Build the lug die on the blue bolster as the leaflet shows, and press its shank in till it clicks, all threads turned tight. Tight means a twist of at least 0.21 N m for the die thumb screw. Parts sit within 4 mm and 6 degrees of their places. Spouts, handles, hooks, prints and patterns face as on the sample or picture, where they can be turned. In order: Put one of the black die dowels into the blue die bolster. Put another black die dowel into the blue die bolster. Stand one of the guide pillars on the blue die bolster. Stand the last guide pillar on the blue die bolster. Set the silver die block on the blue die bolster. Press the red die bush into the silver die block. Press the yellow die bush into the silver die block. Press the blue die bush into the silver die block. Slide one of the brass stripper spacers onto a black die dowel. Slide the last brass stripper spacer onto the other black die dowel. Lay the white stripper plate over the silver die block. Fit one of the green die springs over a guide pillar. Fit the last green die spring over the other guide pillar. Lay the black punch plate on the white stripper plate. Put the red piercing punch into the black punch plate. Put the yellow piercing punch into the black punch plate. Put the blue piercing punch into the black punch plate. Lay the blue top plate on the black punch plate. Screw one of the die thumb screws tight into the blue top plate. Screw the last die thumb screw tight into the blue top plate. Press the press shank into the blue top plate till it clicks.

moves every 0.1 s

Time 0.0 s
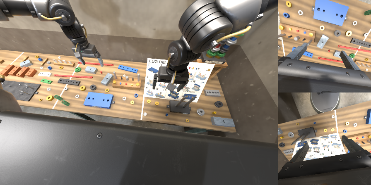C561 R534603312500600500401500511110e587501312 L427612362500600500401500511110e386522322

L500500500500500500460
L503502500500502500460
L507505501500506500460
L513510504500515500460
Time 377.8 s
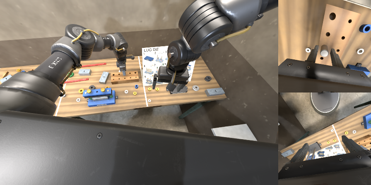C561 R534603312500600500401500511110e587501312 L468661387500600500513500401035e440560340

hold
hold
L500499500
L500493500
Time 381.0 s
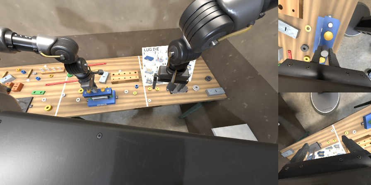C561 R534602312500600500401500511110e587501311 L428637330500600500514500401024e376539318

L500505500
L500507500
L500508500
L500508500
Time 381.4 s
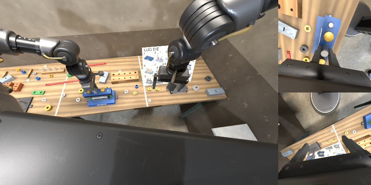C561 R534602312500600500401500511110e587501312 L428640330500600500514500401024e376541318

L500509499
L500513499
L500516500
L500517500
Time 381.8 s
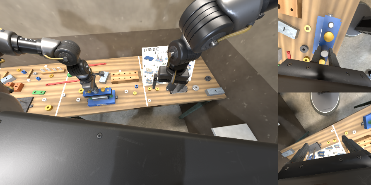C561 R534602312500600500401500511110e587501313 L427641331500600500514500401024e376542320

hold
hold
L500511499
L500507499
L500503500
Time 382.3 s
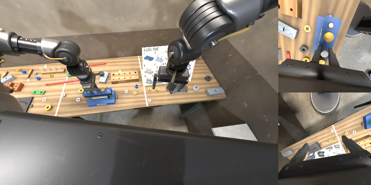C561 R534602312500600500401500511110e587501312 L428641330500600500514500401024e376542319

L500500499
L500499499
hold
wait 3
L500498500
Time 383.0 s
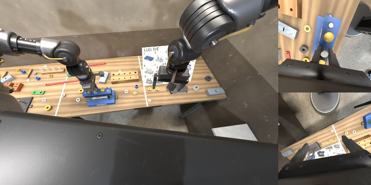C562 R534602312500600500401500511110e587500311 L428640330500600500514500401024e376542318

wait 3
L500498500500500500521
hold
hold
L500499499
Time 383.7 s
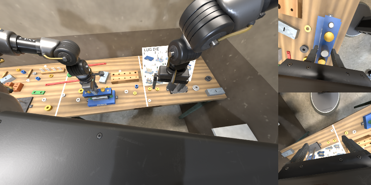C561 R534602312500600500401500511110e587500312 L428640330500600500514500401045e376541318

hold
hold
L500497500e500495500
L500492499e502492500
L500481499e499487497
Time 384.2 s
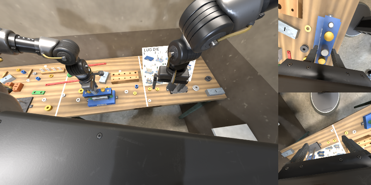C561 R534602312500600500401500511110e587501311 L428639330500600500514500401045e376540318

L500470499e496480494
L500462500e496475492
L501461500e496474492
L500466500e497477492
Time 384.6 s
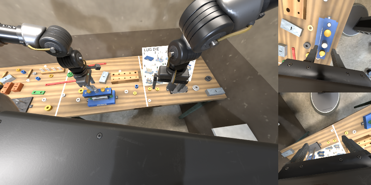C561 R534602312500600500401500511110e587501312 L428625330500600501514501401045e374531315

L500476500e500484495
L500486500
hold
L500499500
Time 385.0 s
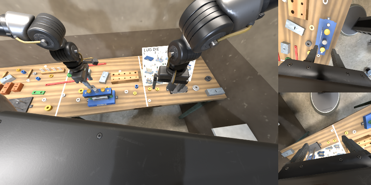C561 R534602312500600500401500511110e587501312 L428618330500600500514500401045e374526314

hold
hold
hold
hold
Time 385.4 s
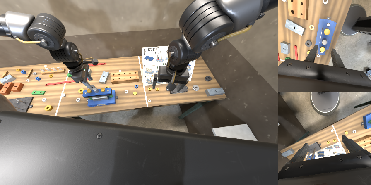C561 R534602312500600500401500511110e587501312 L428618330500600500514500401045e374526314

hold
hold
hold
hold
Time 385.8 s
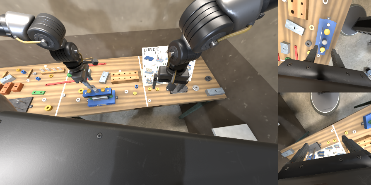C561 R534602312500600500401500511110e587501312 L428618330500600500514500401045e374526314

done
